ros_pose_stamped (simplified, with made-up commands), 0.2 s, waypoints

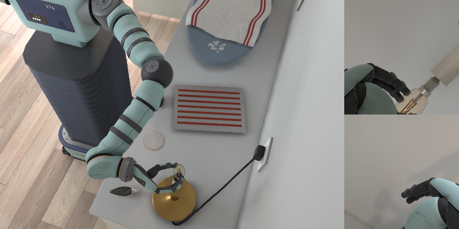R 369 -117 461, 29 96 -2, 94 -29 -19, 81, tips 13 -10 103, 18 89 104, 3 90 105. L 494 585 311, -63 78 1, -78 -63 -2, 26, tips 12 -19 105, 20 -57 106, 5 -57 105. Camera 766 620 1145, -46 -10 -88, -29 96 4
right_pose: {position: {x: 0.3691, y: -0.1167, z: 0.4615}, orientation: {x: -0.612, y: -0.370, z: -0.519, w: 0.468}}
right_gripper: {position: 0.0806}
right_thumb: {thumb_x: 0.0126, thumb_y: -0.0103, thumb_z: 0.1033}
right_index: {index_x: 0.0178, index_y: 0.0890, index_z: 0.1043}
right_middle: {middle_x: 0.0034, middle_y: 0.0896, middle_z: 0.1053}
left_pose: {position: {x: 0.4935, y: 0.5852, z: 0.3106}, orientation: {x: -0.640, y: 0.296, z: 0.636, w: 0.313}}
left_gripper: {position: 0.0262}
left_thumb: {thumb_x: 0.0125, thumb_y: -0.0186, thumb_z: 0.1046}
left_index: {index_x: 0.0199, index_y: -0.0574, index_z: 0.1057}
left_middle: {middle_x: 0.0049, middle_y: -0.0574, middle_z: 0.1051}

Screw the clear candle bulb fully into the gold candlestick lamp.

right_pose: {position: {x: 0.3697, y: -0.1148, z: 0.4616}, orientation: {x: -0.613, y: -0.370, z: -0.519, w: 0.467}}
left_pose: {position: {x: 0.4936, y: 0.5864, z: 0.3129}, orientation: {x: -0.641, y: 0.303, z: 0.634, w: 0.310}}
left_gripper: {position: 0.0120}
left_thumb: {thumb_x: 0.0163, thumb_y: -0.0339, thumb_z: 0.1014}
left_index: {index_x: 0.0191, index_y: -0.0486, index_z: 0.1035}
left_middle: {middle_x: 0.0054, middle_y: -0.0511, middle_z: 0.1030}
